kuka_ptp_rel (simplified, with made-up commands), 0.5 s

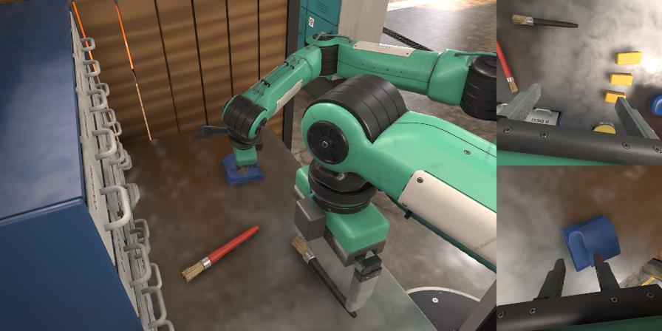R joints 80 64 -81 101 69 -109 46, 559 -480 84, -9 -40 -91, -19 -89 41, 42. L joints 110 10 -90 75 -72 98 -113, 611 -28 283, 0 0 -100, 0 100 0, 110. Torso joints 619. Camera 796 188 673, -27 -71 -65, -92 38 -3

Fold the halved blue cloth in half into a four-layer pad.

R: PTP_REL {A1 -1.57, A2 7.07, A3 5.95, A4 0.17, A5 14.82, A6 10.91, A7 -4.72}
L: PTP_REL {A1 0.06, A2 0.03, A3 0.05, A4 -0.20, A5 0.06, A6 0.12, A7 -0.20}
SET_torso({t1 -1.7})
